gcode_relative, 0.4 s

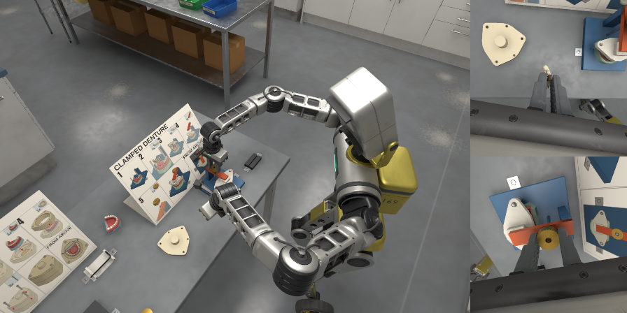R 548 -64 111, 0 0 -100, 90 -43 0, 29. L 508 163 174, 35 -24 -91, -57 -82 0, 8. Base. Camera 326 665 1087, 12 -63 -77, -98 -17 -1

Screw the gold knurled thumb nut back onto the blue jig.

T1 G91 G1 X-1.0 Y0.2 Z0.8 A0.0 B0.0 C-51.8 S19.0
T2 G91 G1 X0.0 Y0.0 Z0.0 A0.0 B0.0 C0.0 S0.2
